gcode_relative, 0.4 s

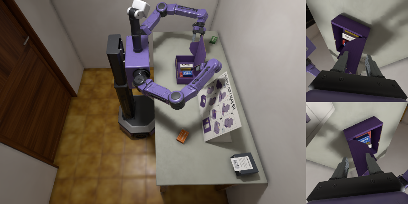R 516 -104 204, -10 59 -80, -96 15 23, 53. L 536 206 204, -17 -57 -81, 97 3 -23, 53. Base. Camera 122 -993 1193, 2 53 -85, 100 -5 -1

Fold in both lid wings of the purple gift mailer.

T1 G91 G1 X4.0 Y15.7 Z4.6 A-0.4 B-7.4 C14.4 S53.1
T2 G91 G1 X1.3 Y-16.1 Z4.7 A-0.7 B-7.3 C-13.9 S53.1
